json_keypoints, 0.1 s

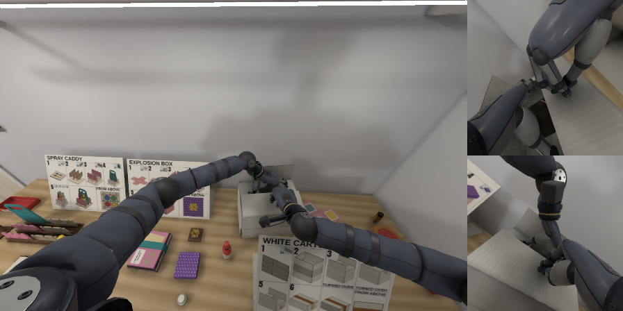R 540 -33 1021, 38 13 -91, 86 30 41, 0, tips 14 51 121, 22 47 124, 7 52 125, -13 51 121, -28 53 110. L 606 -7 982, 0 -1 -100, -36 93 -1, 96, tips 15 36 106, 22 -130 107, 4 -129 109, -12 -131 105, -31 -125 83. Base. Camera 131 23 1566, 75 21 -63, 27 -96 0
{"right": {"points": [494.0, -48.7, 1131.1, 531.4, -35.7, 1017.4, 548.7, -29.7, 1025.6], "thumb": [13.8, 50.7, 120.9], "index": [21.6, 46.8, 124.2], "middle": [6.6, 52.3, 125.2], "ring": [-12.6, 50.9, 121.4], "little": [-28.0, 52.8, 109.6]}, "left": {"points": [605.9, -6.4, 1101.8, 585.5, 46.9, 981.4, 627.2, -61.3, 982.2], "thumb": [15.4, 36.4, 105.8], "index": [21.5, -130.3, 107.1], "middle": [4.3, -129.4, 108.8], "ring": [-12.3, -131.0, 104.6], "little": [-30.8, -125.2, 83.2]}, "base": [0.0, 0.0, 0.000]}

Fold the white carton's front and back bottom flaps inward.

{"right": {"points": [495.5, -49.3, 1126.7, 531.9, -36.3, 1012.6, 549.2, -30.3, 1020.6], "thumb": [19.7, 76.5, 105.0], "index": [18.6, 31.1, 115.3], "middle": [5.1, 40.6, 120.1], "ring": [-12.6, 51.5, 121.3]}, "left": {"points": [607.4, -5.6, 1114.7, 585.9, 48.1, 994.7, 628.2, -59.9, 994.8], "thumb": [16.6, 35.5, 106.2], "index": [21.4, -130.2, 107.2], "middle": [3.5, -128.4, 109.8], "ring": [-12.3, -130.6, 105.1], "little": [-30.9, -125.3, 83.1]}}
